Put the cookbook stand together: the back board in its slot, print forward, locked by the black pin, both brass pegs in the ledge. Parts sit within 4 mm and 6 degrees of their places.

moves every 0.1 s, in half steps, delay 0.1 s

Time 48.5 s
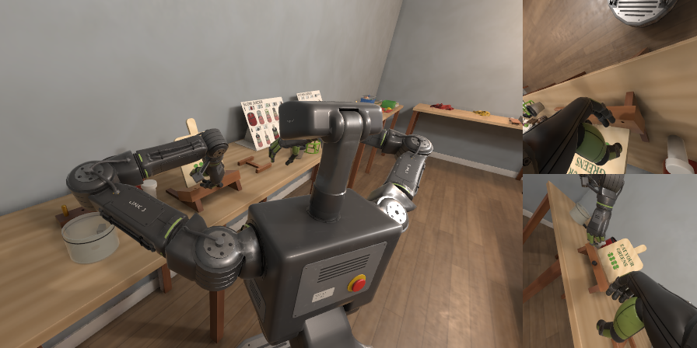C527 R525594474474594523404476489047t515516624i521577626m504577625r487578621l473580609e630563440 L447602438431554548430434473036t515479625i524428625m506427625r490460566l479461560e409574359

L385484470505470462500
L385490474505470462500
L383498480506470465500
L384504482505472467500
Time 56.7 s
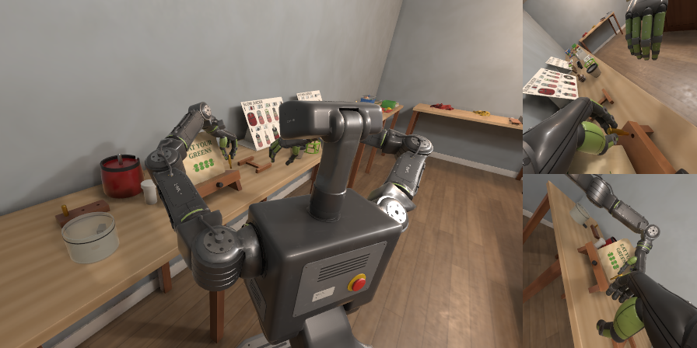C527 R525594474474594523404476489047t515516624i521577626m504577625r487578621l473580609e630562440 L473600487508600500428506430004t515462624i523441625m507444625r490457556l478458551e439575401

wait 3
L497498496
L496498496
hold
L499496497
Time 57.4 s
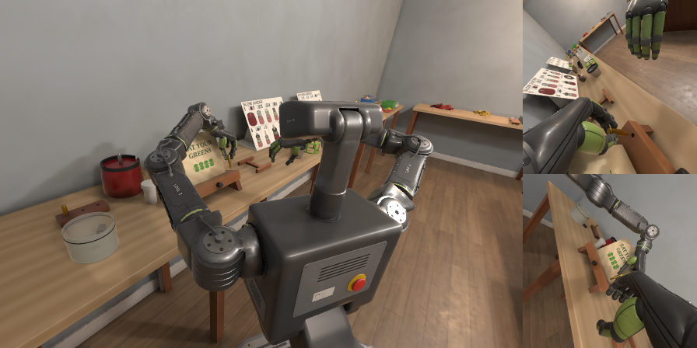C527 R525594474474594523404476489047t515516624i521577626m504577625r487578621l473580609e630563440 L472600487508600500429506430004t515462624i523441625m507444625r490457556l478458551e438575401

hold
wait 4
L498504495502500496500
L496512494502498492500
L495516493502496492500e481512488
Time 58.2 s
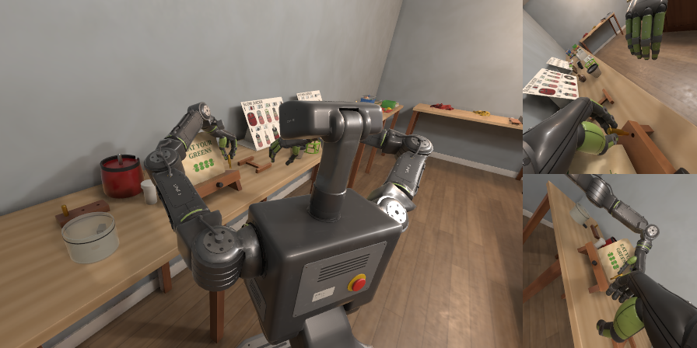C527 R525594474474594523404476489047t515516624i521577626m504577625r487578621l473580609e630562440 L472601487509600501429507430004t515462624i523441625m507444625r490457556l478458551e437577400

L496514494502498492500
L501508494
L500506496
L502506496
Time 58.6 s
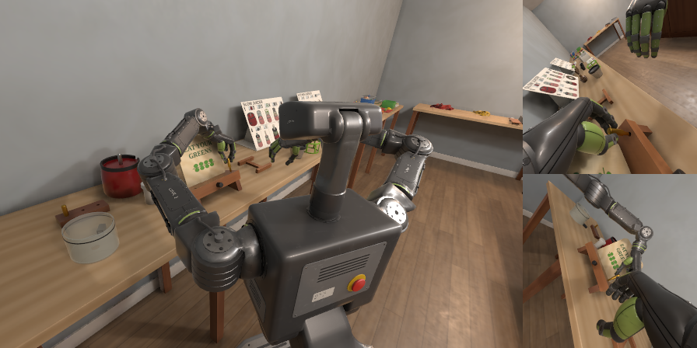C527 R525594474474594523404476489047t515516624i521577626m504577625r487578621l473580609e630563440 L472604486514599502430511429004t515462624i523441625m507444625r490457556l478458551e434579398

L503508495
L504510493
L504514493
L505514494
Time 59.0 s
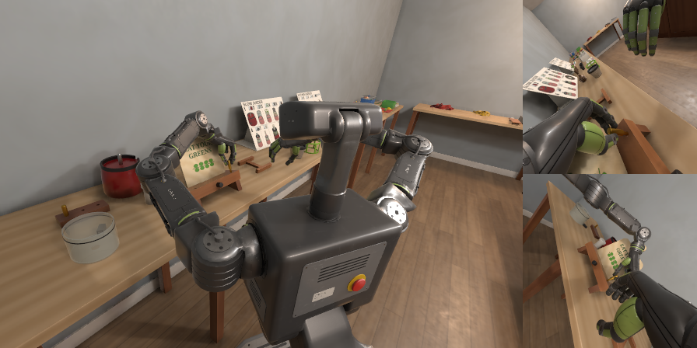C527 R525594474474594523404476489047t515516624i521577626m504577625r487578621l473580609e630563440 L473607485514599502430511429004t515462624i523441625m507444625r490457556l478458551e433581398

L503514495
L503510495
L502506496
L502502496
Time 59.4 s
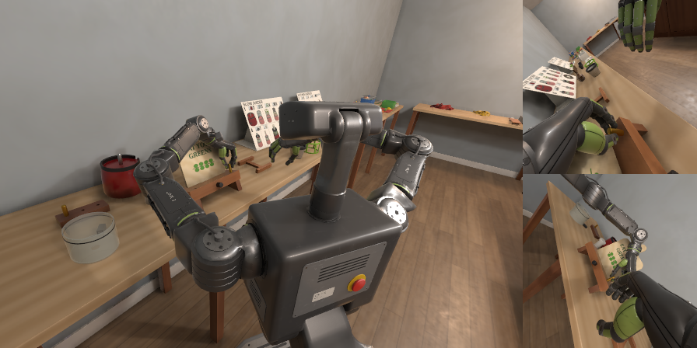C527 R525594474474594523404476489047t515516624i521577626m504577625r487578621l473580609e630563440 L474610485514599502430511429004t515462624i523441625m507444625r490457556l478458551e432582397

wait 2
Lt501493497i500505498m499503498
L499500497t500498499i500502499m500501499
Lt500501500i500499500m500499500
Lt500503500i499497500m501497500
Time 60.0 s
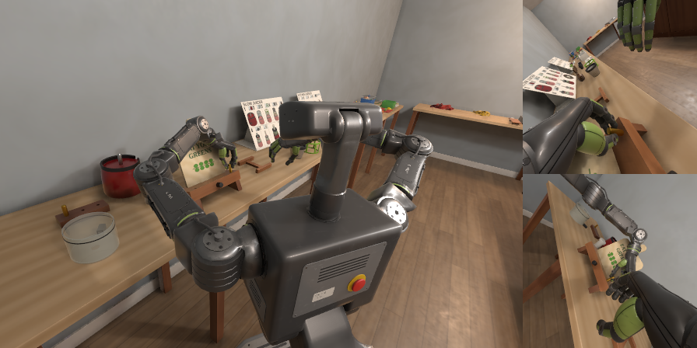C527 R525594474474594523404476489047t515516624i521577626m504577625r487578621l473580609e630563440 L474610484514599502430511429006t515463624i524440625m506444625r490457556l478458551e432582397

Lt500505500i500495500m500495500
Lt500517500i500485500m500484500r500500503l500502504
Lt500514500i500488500r500501504l500501503
Li500494500r500502507l501502506
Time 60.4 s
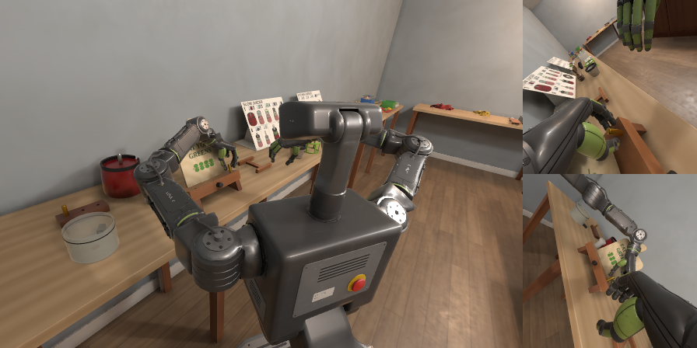C527 R525594474474594523404476489047t515516624i521577626m504577625r487578621l473580609e630563440 L474610484514599502430511429033t515476624i524427625m506430625r490458559l478460554e432582397

Lm500498500l501501504
Li500501500r500499503l501501504
Lr500500502
Lr500500502
Ll500500501
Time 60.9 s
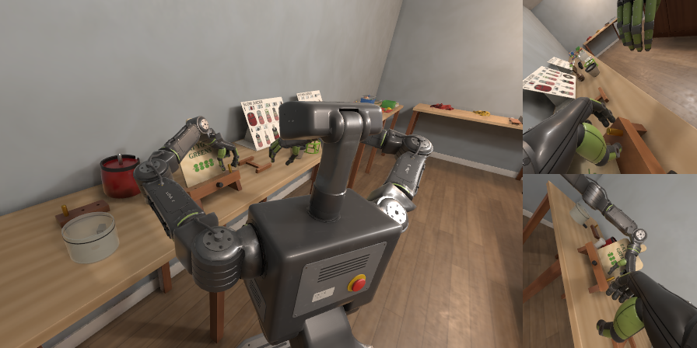C527 R525594474474594523404476489047t515516624i521577626m504577625r487578621l473580609e630563440 L474610484514599502430511429037t514479624i524427625m506428625r490459565l479461559e432582397

Lr500501501
L499496497
L498490499
L496484500
L494476504
L492468503
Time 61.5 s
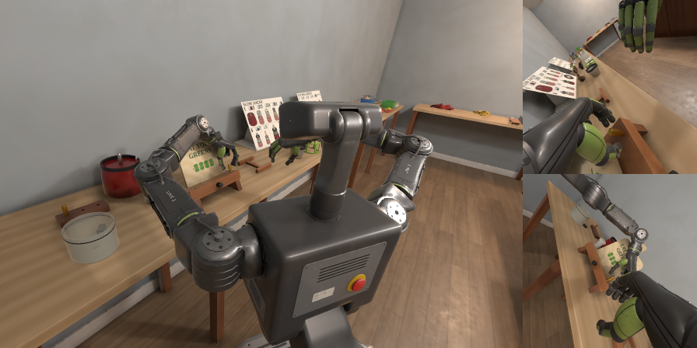C527 R525594474474594523404476489047t515516624i521577626m504577625r487578621l473580609e630563440 L473608485514599502430511429037t514479624i524427625m506428625r490460566l479461560e433581398

L487460498
L482456487501498503500
L478466451502494505500e457480456
L473480411503492508500e425484422
